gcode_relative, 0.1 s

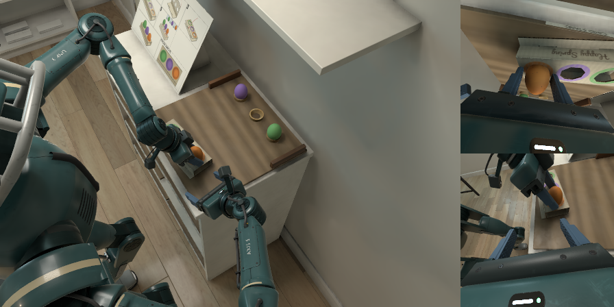R 401 -43 104, -13 82 -56, 99 16 1, 88. L 439 85 61, 50 -5 -86, 8 100 -1, 55. Base. Camera 205 -461 984, 30 45 -84, 85 -52 2

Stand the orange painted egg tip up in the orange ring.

T2 G91 G1 X-3.7 Y0.2 Z8.0
